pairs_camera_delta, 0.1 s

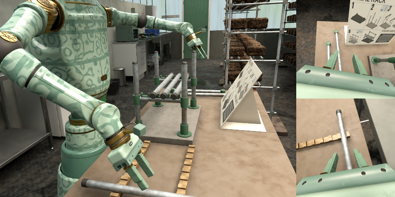R -5 220 660, 56 83 10, -28 30 -91, 48. L 342 -257 1482, 53 85 -5, -52 28 -81, 44. Base. Camera 483, -4 -95 -30

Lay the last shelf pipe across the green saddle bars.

R: position x=+15 y=+20 z=+3 rotation rx=+0.5 ry=+0.0 rz=+0.0 | L: position x=+0 y=+0 z=+0 | base forward=+0 left=+0 turn_left=+0.0
